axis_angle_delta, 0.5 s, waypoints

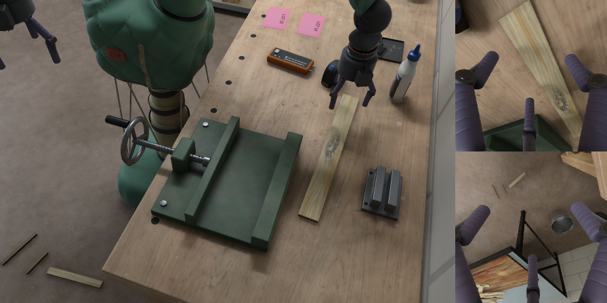R 549 63 301, 0 0 -100, 0 100 0, 102. L 192 663 56, 0 0 -100, 7 100 0, 88. Camera 996 627 785, -58 -21 -79, -34 94 0

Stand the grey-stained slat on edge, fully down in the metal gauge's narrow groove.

right position: 0.0 0.0 0.0; rotation: 0.75 -0.66 0.06 0.1; gripper: 10.2
left position: 0.1 0.1 -4.5; rotation: 0.58 0.34 -0.74 0.7
